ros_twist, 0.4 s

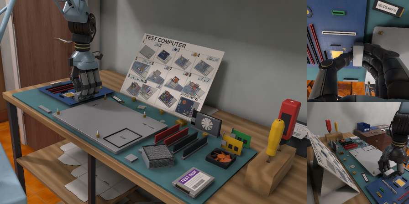R 549 475 54, 0 0 -100, 23 -97 0, 22, tips 0 -23 175, 30 22 177, 0 22 177, -30 22 177. Base. Camera 79 -598 514, 57 73 -39, 80 -59 8

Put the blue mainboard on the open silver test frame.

twist: {linear: {x: 0.000, y: -0.001, z: 0.084}, angular: {x: 0.11, y: 0.02, z: 0.00}}
gripper: {position: 0.007}
thumb: {thumb_x: 0.000, thumb_y: 0.000, thumb_z: 0.000}
index: {index_x: 0.000, index_y: 0.000, index_z: 0.000}
middle: {middle_x: 0.000, middle_y: 0.000, middle_z: 0.000}
ring: {ring_x: 0.000, ring_y: 0.000, ring_z: 0.000}
cmd_vel: {linear: {x: 0.000, y: 0.000}, angular: {z: 0.000}}
